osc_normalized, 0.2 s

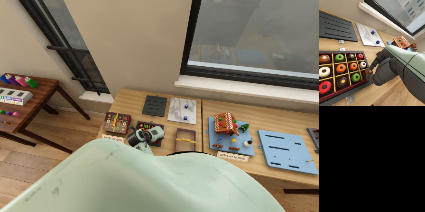R 284 280 72, 1 0 -100, 98 -19 1, 9, tips 20 36 149, 21 74 150, 8 53 80, -13 50 71. Base. Head 44 56. Camera 81 49 915, 40 39 -83, 69 -72 0

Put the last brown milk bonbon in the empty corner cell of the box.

[-0.003, 0.002, -0.009, 0.000, 0.000, 0.000, 1.00, 0.000, 0.000, 0.000, 0.000, 0.000, 0.000, 0.000, 0.000, 0.000, 0.000, 0.000, 0.000, 0.000, 0.000, 0.000, 0.000, 0.000]
